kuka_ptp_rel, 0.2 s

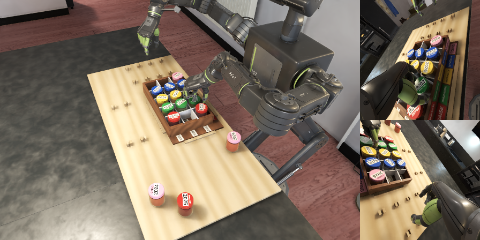R joints 136 84 -117 104 109 -72 -16, 426 -387 147, 0 0 -100, 81 58 0, 35, tips 15 12 124, 15 81 125, 6 44 74, -10 40 66, -21 39 60. L joints 107 21 -95 123 70 -64 66, 364 -59 84, 0 0 -100, -72 70 0, 35, tips 15 -12 124, 15 -82 125, 7 -43 69, -10 -41 61, -22 -41 55. Torso joints 375. Base. Camera 741 654 759, -29 -65 -70, -92 40 0

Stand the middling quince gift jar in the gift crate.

L: PTP_REL {A1 0.57, A2 0.06, A3 0.64, A4 -0.27, A5 1.14, A6 -0.28, A7 -0.54}
L: GRIP(36.2)
L: SET_middle({middle_x 0.0, middle_y -1.3, middle_z 2.7})
L: SET_little({little_x 0.1, little_y 1.1, little_z 0.5})
